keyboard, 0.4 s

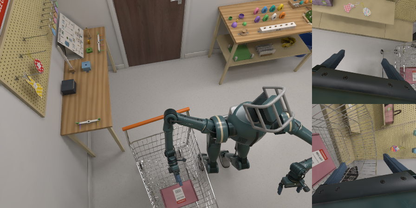R 99 1516 223, 29 33 -90, 11 -94 -31, 110. L 781 1441 153, 5 87 -48, -100 1 -9, 110. Base. Camera 2412, -4 87 49, 100 4 0

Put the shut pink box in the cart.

R> d4 r85 s15 k5 l2
